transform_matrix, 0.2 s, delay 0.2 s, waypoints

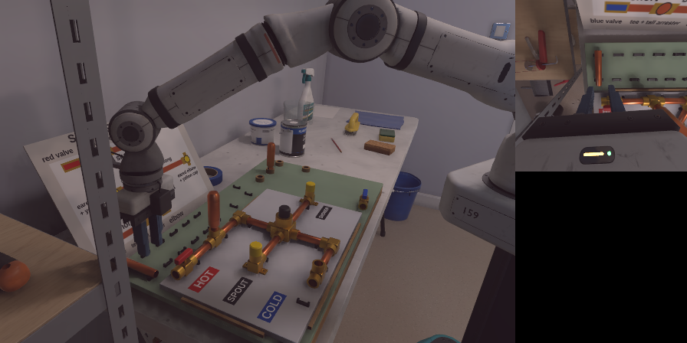R 704 -321 114, -1 0 -100, -81 -59 0, 26. Base. Camera 832 246 509, -49 -77 -40, -85 52 3
matrix: 0.585 -0.811 -0.005 0.704 -0.811 -0.585 0.003 -0.321 -0.006 0.002 -1.000 0.114; gripper: 0.026
base: 0.000 0.000 0.000

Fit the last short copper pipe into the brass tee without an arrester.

matrix: 0.526 -0.851 -0.002 0.717 -0.851 -0.526 -0.004 -0.330 0.002 0.004 -1.000 0.080
